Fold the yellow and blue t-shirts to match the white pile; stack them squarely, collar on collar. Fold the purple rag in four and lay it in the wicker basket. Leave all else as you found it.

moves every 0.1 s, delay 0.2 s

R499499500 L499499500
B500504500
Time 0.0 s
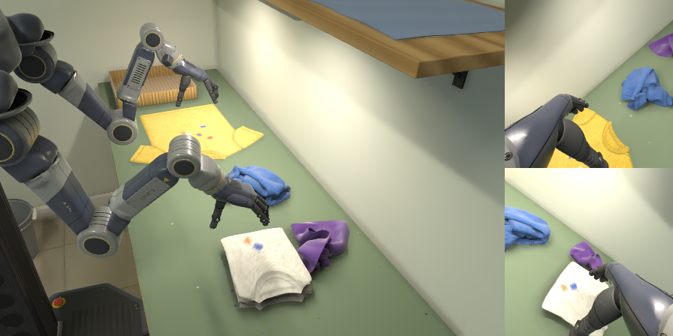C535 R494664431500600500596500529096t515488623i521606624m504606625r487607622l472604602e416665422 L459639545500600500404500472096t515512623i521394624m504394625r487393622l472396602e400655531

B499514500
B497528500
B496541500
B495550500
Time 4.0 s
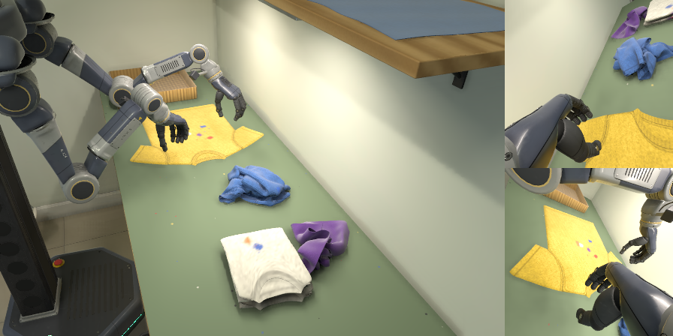C535 R434674538500600500529500596045t515517624i521576626m504577625r488577622l473580609e382670476 L484672580499600500408499539045t515483624i521424626m504423625r488423622l473420609e390646581

R490520516500492500500 L512525494500505499500
R491525513500494500500 L511526495500505499500
R492526512501494500500 L509526495500505499500
R494523509501495500500 L507522496500504499500
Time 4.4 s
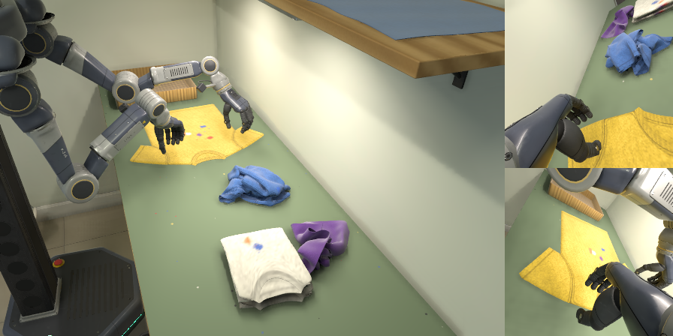C535 R430683546500600499515501599045t515517624i521576626m504577625r488577622l473580609e381670476 L490683577499600500413500548045t515483624i521424626m504423625r488423622l473420609e394642581

R496516505500496499500 L504515497
R498508502 L501507498500501500500
hold
hold
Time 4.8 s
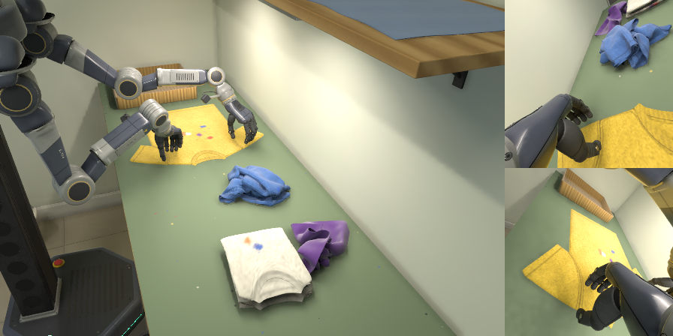C535 R429691548500600499509501600045t515517624i521576626m504577625r488577622l473580609e379671475 L493691576499600499415500552045t515483624i521424626m504423625r488423622l473420609e396638580

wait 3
R498499500
L498498500
hold
hold
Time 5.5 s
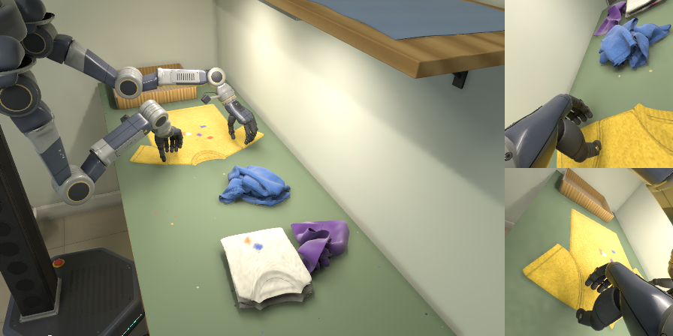C535 R429691549500600500509500600045t515517624i521576626m504577625r488577622l473580609e378671474 L493690576500600499415500552045t515483624i521424626m504423625r488423622l473420609e396639580

hold
R499501499 L499501499
R499502499 L499503499
R500504500 L499504499
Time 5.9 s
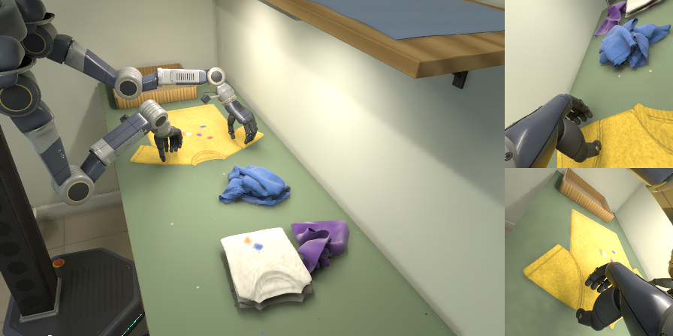C535 R428691548500600500509500600045t515517624i521576626m504577625r488577622l473580609e378671474 L493691576500600499415500552045t515483624i521424626m504423625r488423622l473420609e396639580

R500506500 L499505500
R499507499 L498506500
R499507499 L498506500
R499505500 L499505499
